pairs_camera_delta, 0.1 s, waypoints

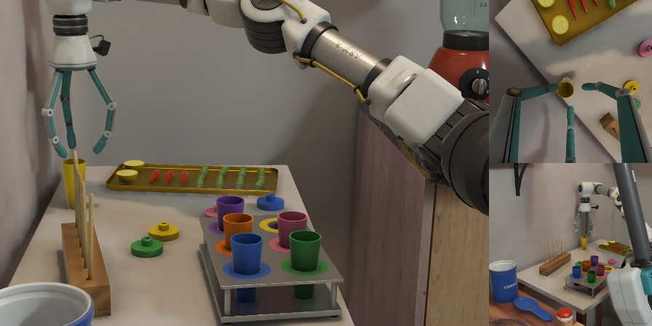R -301 -29 1462, 0 96 27, 45 24 -86, 55, tips 0 -34 199, 29 17 199, -30 17 200. Camera 1301, 1 -96 -28

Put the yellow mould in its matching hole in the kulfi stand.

position x=-12 y=+2 z=+9 rotation rx=+0.2 ry=+0.3 rz=+0.7 grip=-1 thumb thumb_x=+0 thumb_y=+0 thumb_z=+0 index index_x=+0 index_y=+0 index_z=+0 middle middle_x=+0 middle_y=+0 middle_z=+0
